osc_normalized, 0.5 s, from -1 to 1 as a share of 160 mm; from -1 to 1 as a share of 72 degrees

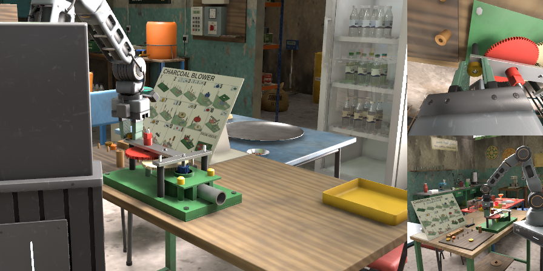R 322 -225 130, 0 -1 -100, -61 -79 0, 27. Base. Camera -1087 -109 474, 95 -22 -24, -22 -97 1

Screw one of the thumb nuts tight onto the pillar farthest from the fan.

[0.005, -0.002, -0.001, 0.010, -0.010, -0.814, 0.56, 0.000, 0.000, 0.000]
